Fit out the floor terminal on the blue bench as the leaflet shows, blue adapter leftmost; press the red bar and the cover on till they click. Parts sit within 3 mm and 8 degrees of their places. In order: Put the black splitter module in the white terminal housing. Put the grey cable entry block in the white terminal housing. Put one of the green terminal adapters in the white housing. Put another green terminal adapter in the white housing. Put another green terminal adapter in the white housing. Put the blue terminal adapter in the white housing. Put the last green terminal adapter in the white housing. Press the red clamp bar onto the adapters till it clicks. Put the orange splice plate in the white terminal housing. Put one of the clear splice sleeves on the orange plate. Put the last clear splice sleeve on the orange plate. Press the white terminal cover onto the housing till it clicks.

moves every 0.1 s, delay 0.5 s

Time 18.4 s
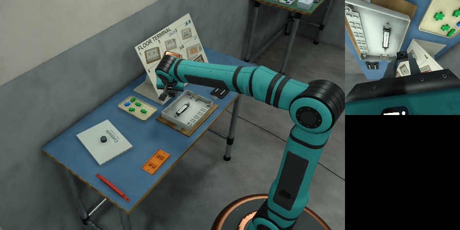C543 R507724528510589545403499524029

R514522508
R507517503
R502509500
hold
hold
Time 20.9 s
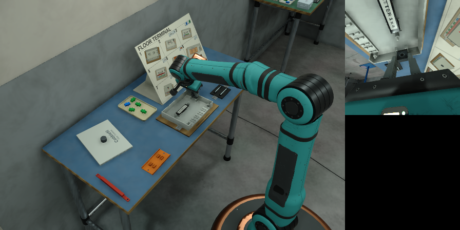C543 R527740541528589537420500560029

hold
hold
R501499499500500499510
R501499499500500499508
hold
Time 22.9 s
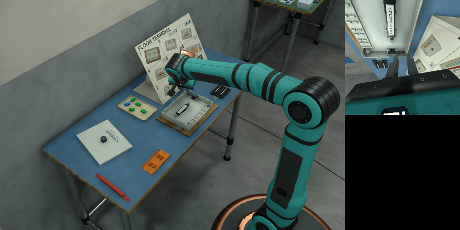C543 R512731536510588546402501520022

R444500479500454502500
R450505481500459502500
R457512483500464502500
R468520487500473502500
R477525490500480501500
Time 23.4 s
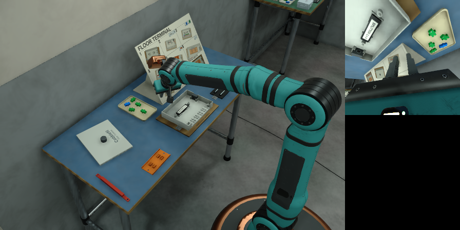C543 R488731528479588542411501454022

R487523494500488501500
R494517497
R498508499
R500503499
R500501499
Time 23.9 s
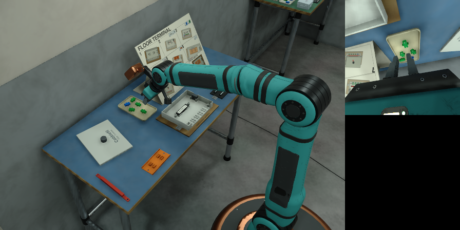C543 R471736522461588528442500418022

hold
hold
hold
R501505499
R501511499
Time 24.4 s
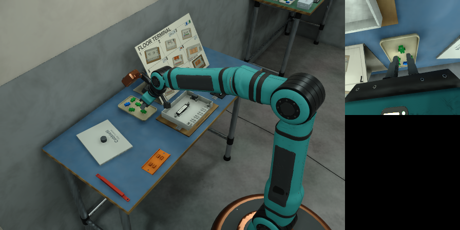C543 R469741521459588526447500415022

R501515499
R501513499
R501510499
R501507499
hold
hold
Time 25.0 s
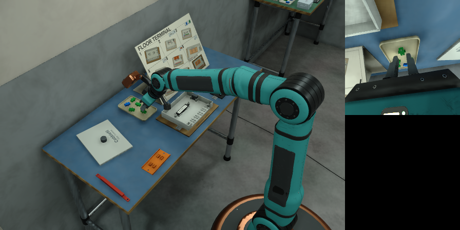C543 R469744521459588526447500415022

hold
R501499499500500500485
hold
hold
hold
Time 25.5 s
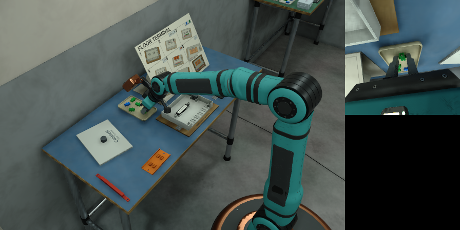C543 R469748521459588526447500415022

R500498500
R500498500500500500495
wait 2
R501494499
R502487499
R509475497
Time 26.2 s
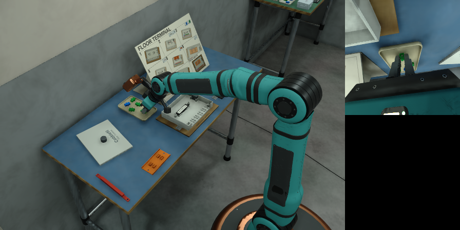C543 R469748521459588526447500415012

R519466495500501500500
R536460490500502500500
R551460486
R563468483500503500500
R570479481
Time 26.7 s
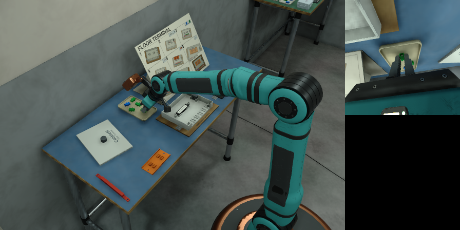C543 R470744521459588526447500415012

R573489481500503499500
R574495480500503499500
R571499480500503499500
R567503481500503499500
R557511484500503499500
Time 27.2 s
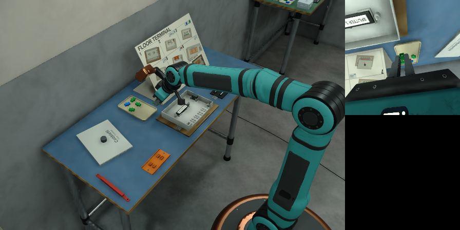C543 R490730516459587527444500417012

R547519487
R534526491
R524527494
R514522496500501500500
R507515498500501500500
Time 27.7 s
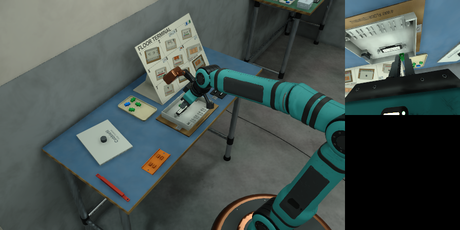C543 R518730508461587528441500419012

hold
R501503499
hold
hold
hold
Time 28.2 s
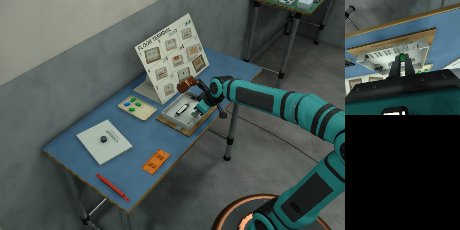C543 R528740505461588529440500420012

R500500500
R501501500
R501504500
R501505500
R500506500
R500506499
R501504499
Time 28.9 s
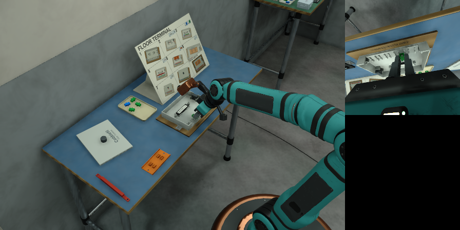C543 R528741505462588529440500420012

hold
hold
hold
R500499499500500500510
R500499499500500500504
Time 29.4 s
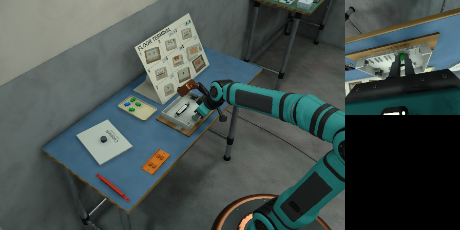C543 R528744506462588529440500420012

R500498499
R501492500
R500485500
R493473503
R483464507500499500506
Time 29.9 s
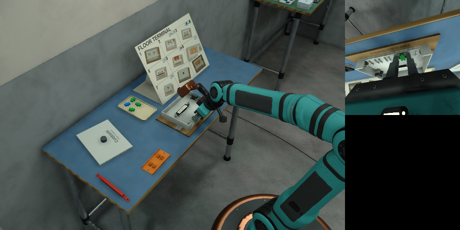C543 R528744506462588529440500420021

R465464515500498500500
R449472522
R434484527500497500500
R427492530500497501500
R424497531500496501500
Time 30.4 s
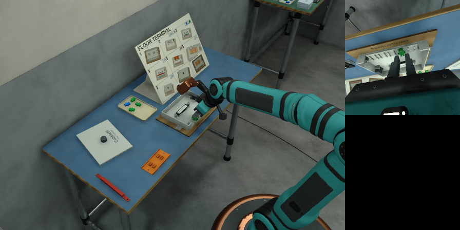C543 R526737506462588529440500420021

R423499532
R423499532501497501500
R425500531501497501500
R432506528501497501500
R441513524500497501500
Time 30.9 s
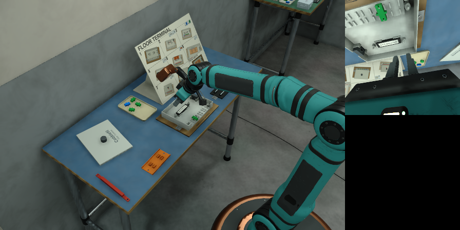C543 R500730517461588527443500418022

R455521518
R467526513
R482523507
R491517504501499501500
R497509501
